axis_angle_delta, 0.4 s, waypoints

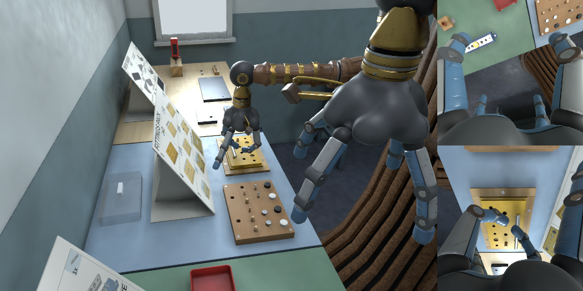R 470 -304 65, 0 0 -100, 60 -80 0, 13, tips 0 -17 163, 145 0 159, 0 16 163, -144 0 160. L 491 240 362, 0 0 -100, 26 -97 0, 195, tips 0 110 179, 110 0 179, 0 -110 179, -110 0 179. Base. Camera 785 516 672, -23 -80 -56, -96 28 -2

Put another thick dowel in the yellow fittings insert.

right position: 4.2 15.6 0.0; rotation: 0.33 -0.18 0.93 0.5; gripper: 1.4; thumb: 0.0 0.0 0.0; index: 0.2 0.0 -0.1; middle: 0.0 0.0 0.0; ring: -0.3 0.0 -0.3
left position: 0.0 0.0 0.0
base: 0.0 0.0 0.0
